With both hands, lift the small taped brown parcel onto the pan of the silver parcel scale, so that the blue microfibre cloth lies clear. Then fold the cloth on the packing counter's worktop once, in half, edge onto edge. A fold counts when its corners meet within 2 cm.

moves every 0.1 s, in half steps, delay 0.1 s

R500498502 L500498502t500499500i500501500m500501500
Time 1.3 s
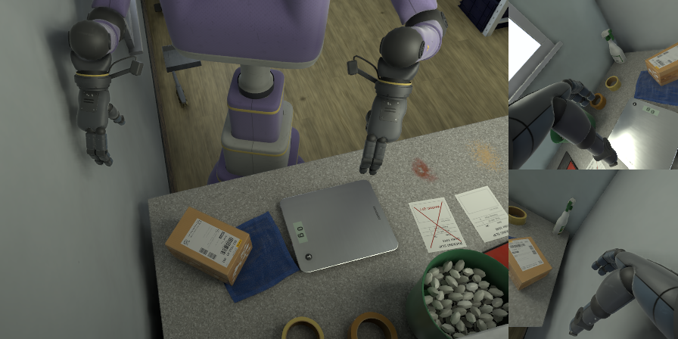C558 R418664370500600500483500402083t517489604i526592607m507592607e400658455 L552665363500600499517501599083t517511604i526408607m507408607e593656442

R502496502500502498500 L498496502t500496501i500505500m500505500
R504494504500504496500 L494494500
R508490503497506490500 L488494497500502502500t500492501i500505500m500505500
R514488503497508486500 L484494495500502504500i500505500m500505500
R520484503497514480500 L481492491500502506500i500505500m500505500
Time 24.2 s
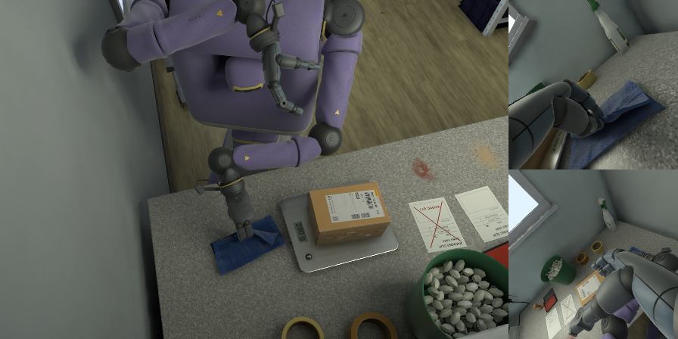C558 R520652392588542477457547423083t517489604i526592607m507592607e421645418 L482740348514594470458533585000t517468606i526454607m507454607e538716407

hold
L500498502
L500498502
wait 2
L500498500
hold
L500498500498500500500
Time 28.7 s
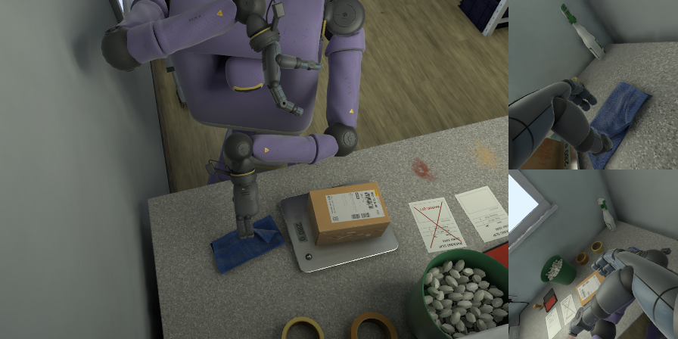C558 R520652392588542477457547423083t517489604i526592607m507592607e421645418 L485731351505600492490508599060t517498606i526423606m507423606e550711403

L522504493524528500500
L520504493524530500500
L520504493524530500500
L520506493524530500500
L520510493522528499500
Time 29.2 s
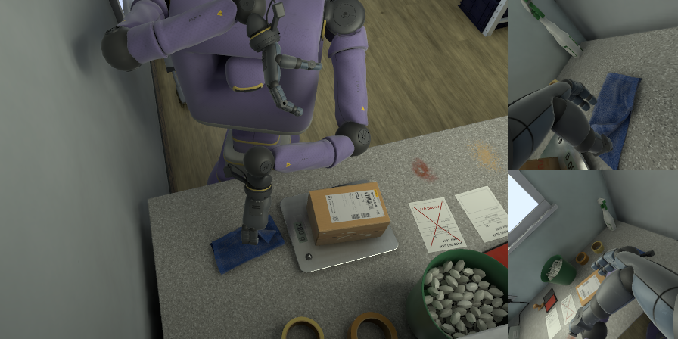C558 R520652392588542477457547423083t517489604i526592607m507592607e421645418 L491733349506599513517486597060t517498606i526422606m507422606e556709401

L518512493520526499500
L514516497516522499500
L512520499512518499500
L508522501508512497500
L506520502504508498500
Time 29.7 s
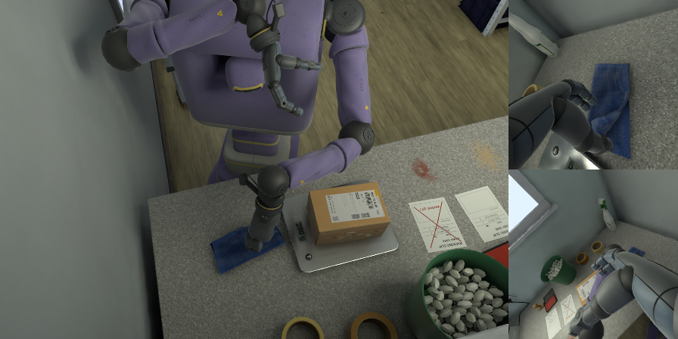C558 R520652392588542477457547423083t517489604i526592607m507592607e421644418 L495738348511596527537471588060t517498606i526422606m507422606e557708401

L502512504
hold
L498498502500500500500
hold
L498496502
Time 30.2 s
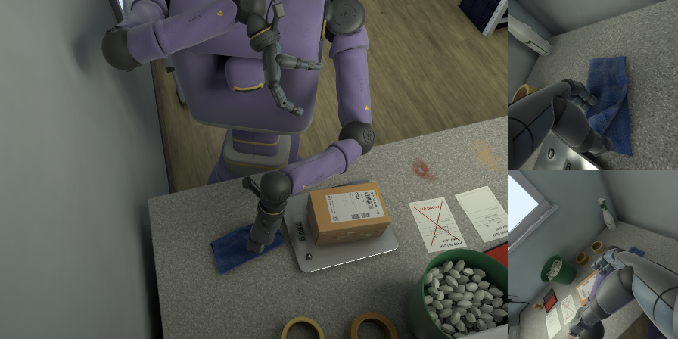C558 R520652392588542477457547423083t517489604i526592607m507592607e421644418 L496740348512595528539469587060t517498606i526422606m507422606e557708401

hold
hold
L498496504
hold
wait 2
L503496512
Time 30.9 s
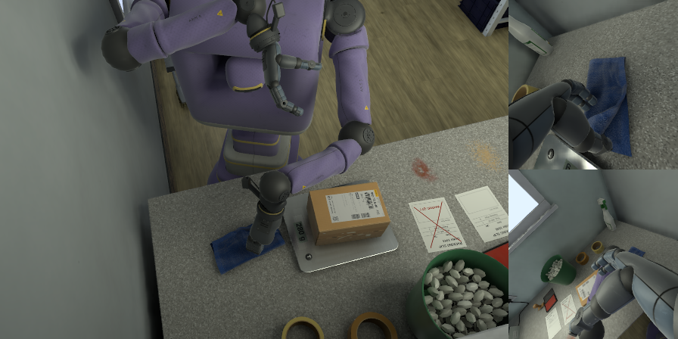C558 R520652392588542477457547423083t517489604i526592607m507592607e421644418 L496740348512595528539469587060t517498606i526422606m507422606e557708401

L507496520
L512496525
L514498529
L514498531
L512498531
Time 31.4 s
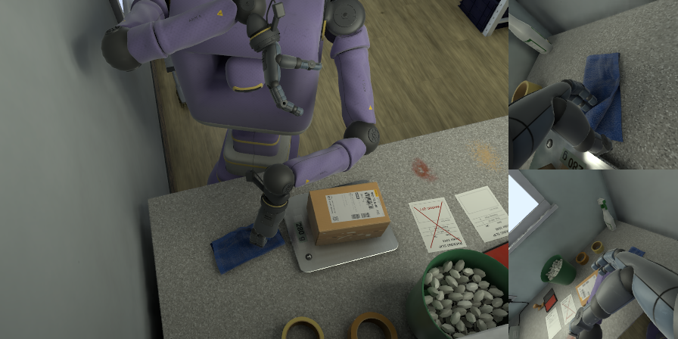C558 R520652392588542477457547423083t517489604i526592607m507592607e421644418 L499740354512595528539470587060t517498606i526422606m507422606e562711403

L512496531502498500500
L512496533
L510498533500496500500
L508498532
L508496534500496498500e516502507
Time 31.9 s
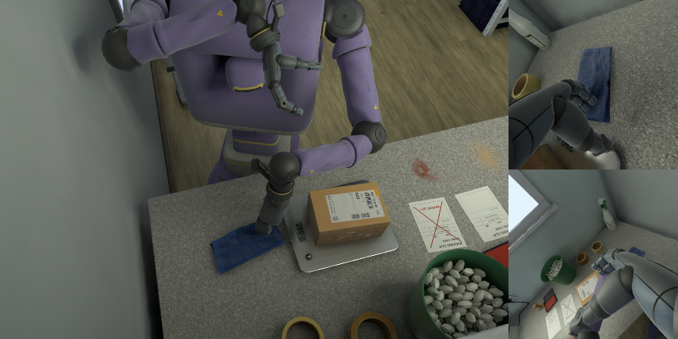C558 R520652392588542477457547423083t517489604i526592607m507592607e421645418 L502740362511595528537469588060t517498606i526422606m507422606e568714406

L506492534498494500500
L500480534494490502500
L492466531488486505500
L477454523480484505500
L463448516476480506500
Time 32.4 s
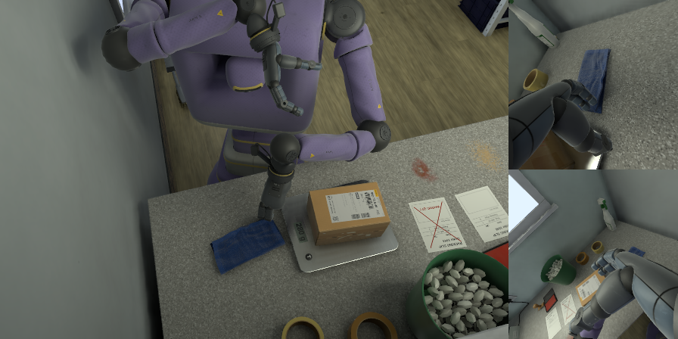C558 R520652392588542477457547423083t517489604i526592607m507592607e421644418 L500734370506598521528479594060t517498606i526422606m507422606e570714407

L452444509474478504500
L448446505474478504500
L454454503478480503500
L462462502482484503500
L474472504486490503500
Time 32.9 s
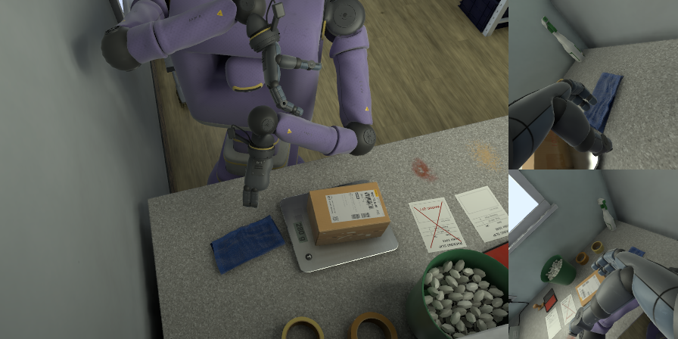C558 R520652392588542477457547423083t517489604i526592607m507592607e421644418 L488722370500600500510500599060t517498606i526422606m507422606e557712403

L484482503492494501500
L492490503496496500500
hold
hold
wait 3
L500500502
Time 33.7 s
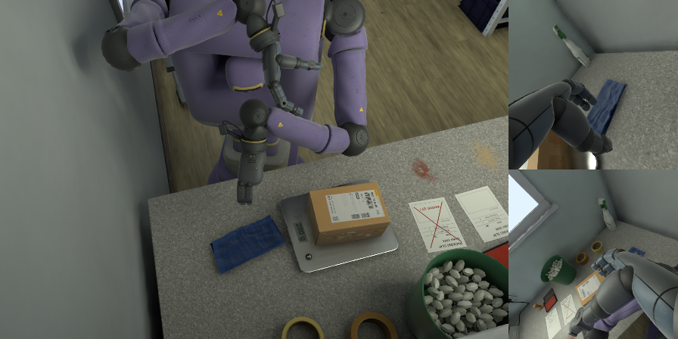C558 R520652392588542477457547423083t517489604i526592607m507592607e421644418 L486719370500600496507504600060t517498606i526422606m507422606e555711403

hold
hold
L500498502
hold
hold
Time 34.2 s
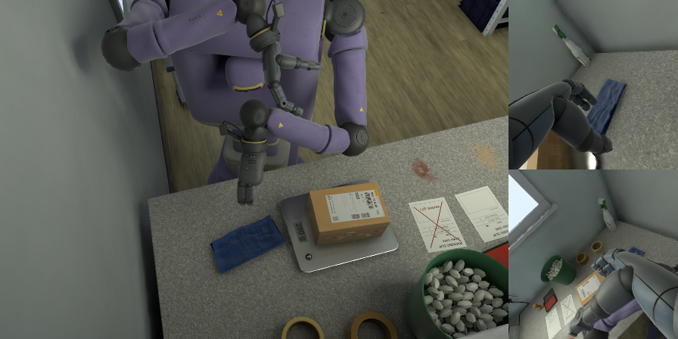C558 R520652392588542477457547423083t517489604i526592607m507592607e421644418 L486720370500600496507504600060t517498606i526422606m507422606e555711403

hold
hold
hold
hold
hold
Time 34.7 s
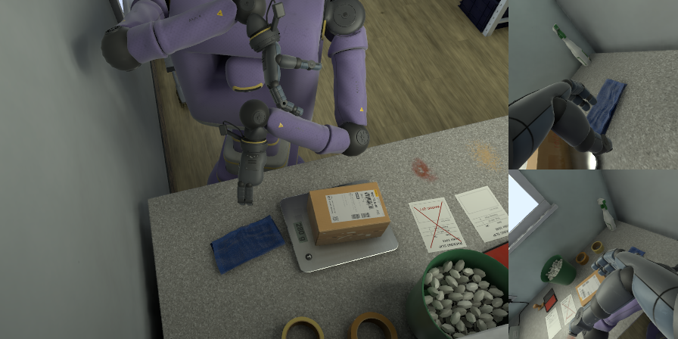C558 R520652392588542477457547423083t517489604i526592607m507592607e421644418 L486720370500600496507504600060t517498606i526422606m507422606e555711403

done
